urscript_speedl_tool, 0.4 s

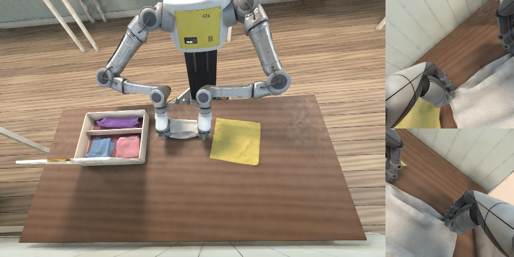R -224 963 453, 0 100 0, -7 0 -100, 0, tips 19 49 132, 25 58 135, 6 60 135, -11 55 131. L -29 965 443, 0 100 0, 4 0 100, 0, tips 18 -48 132, 25 -62 135, 6 -61 134, -11 -58 131. Base. Camera 999, -8 89 44, 100 9 0

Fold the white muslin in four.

speedl(in_tool([0.001, -0.004, -0.041, 0.02, 0.00, 0.00]), a=5) # right
rq_move(255) # right
set_thumb([0.000, 0.003, -0.001]) # right
set_index([0.000, 0.000, 0.000]) # right
set_middle([0.000, 0.000, 0.000]) # right
set_ring([0.000, -0.004, 0.000]) # right
speedl(in_tool([0.000, 0.004, -0.040, -0.02, 0.01, 0.00]), a=5) # left
rq_move(255) # left
set_thumb([0.002, -0.002, -0.001]) # left
set_index([0.000, 0.000, 0.000]) # left
set_middle([0.000, 0.000, 0.000]) # left
set_ring([0.000, 0.000, 0.000]) # left
set_base([0.000, 0.000, 0.000])
